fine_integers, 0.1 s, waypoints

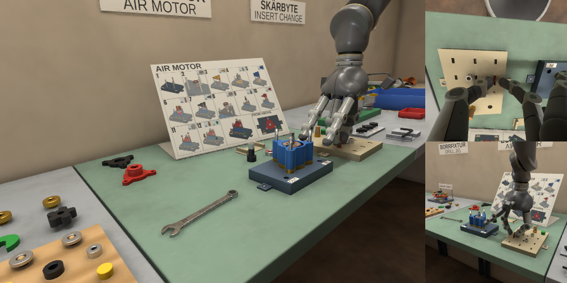R 487 -232 49, 0 10 -100, 0 100 10, 10, tips 0 -18 176, 30 123 158, 0 16 178, -30 124 157. Base. Camera 180 424 250, 76 -58 -28, -62 -78 -7
48697,-23159,4935,20,31376,1503,1031,0,-1773,17574,3034,12325,15836,0,1589,17782,-3034,12420,15738,0,0,0

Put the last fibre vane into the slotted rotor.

48702,-23143,4963,167,31411,1483,0,0,-1116,17572,3034,12517,15653,0,1055,17780,-3034,12451,15709,-1,0,-1
